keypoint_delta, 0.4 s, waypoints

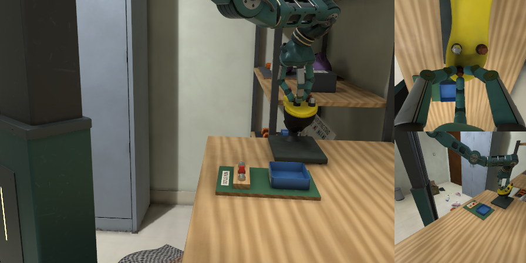R 288 198 1169, 9 99 7, 84 -4 -54, 17, tips 0 -17 153, 15 8 153, -14 8 152. Base. Camera 1207, 0 25 97, 100 -1 0

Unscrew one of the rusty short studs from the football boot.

R500500500524495522474503478t500497499i503502499m498502500 B500500500
